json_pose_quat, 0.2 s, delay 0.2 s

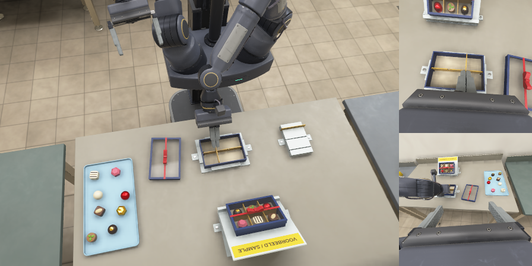R 232 -314 270, 81 11 -58, 12 -99 -3, 110. L 491 -135 48, 64 -2 -76, -4 -100 -1, 1. Camera 827 -290 851, -43 12 -89, 22 97 3
{"right": {"position": [0.232, -0.314, 0.270], "rotation": [0.041, -0.888, -0.044, -0.457], "gripper": 0.110}, "left": {"position": [0.491, -0.135, 0.048], "rotation": [0.004, 0.939, -0.020, 0.343], "gripper": 0.001}}

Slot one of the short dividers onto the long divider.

{"left": {"position": [0.491, -0.134, 0.034], "rotation": [0.003, 0.940, -0.021, 0.341], "gripper": 0.014}}
